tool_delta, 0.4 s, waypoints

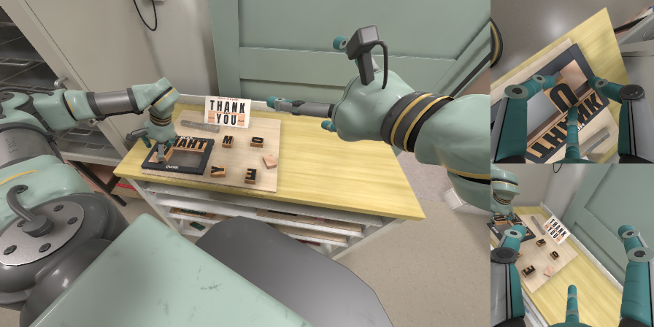R 124 167 300, -34 29 89, 93 0 36, 142, tips 0 -82 147, 71 41 147, -71 41 147. L -314 468 454, -39 92 7, -90 -40 17, 58, tips 0 37 146, 32 -18 147, -32 -18 146. Base. Camera 546, 0 77 64, 100 0 0

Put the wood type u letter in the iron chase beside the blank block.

R500500500 L501493510501503494485t500500500i489501497m510502498 B500500500
